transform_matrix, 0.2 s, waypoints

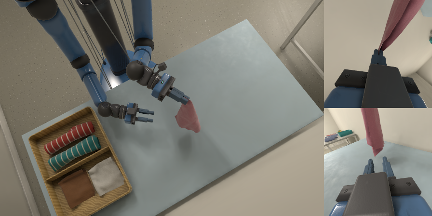R 587 -33 160, 59 79 -13, 80 -60 1, 28. L 672 95 423, 86 50 -14, -52 82 -26, 2. Base. Camera 932 -107 1318, -29 12 -95, 49 87 -4
right matrix: 0.076 0.800 0.595 0.587 0.112 -0.600 0.792 -0.033 0.991 0.007 -0.135 0.160; gripper: 0.028
left matrix: 0.013 -0.517 0.856 0.672 -0.292 0.817 0.497 0.095 -0.956 -0.256 -0.140 0.423; gripper: 0.002
base: 0.000 0.000 0.000

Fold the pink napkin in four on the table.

right matrix: 0.080 0.779 0.622 0.591 0.104 -0.627 0.772 -0.031 0.991 0.003 -0.131 0.160; gripper: 0.025
left matrix: 0.028 -0.556 0.831 0.673 -0.291 0.791 0.539 0.091 -0.956 -0.257 -0.140 0.424; gripper: 0.000
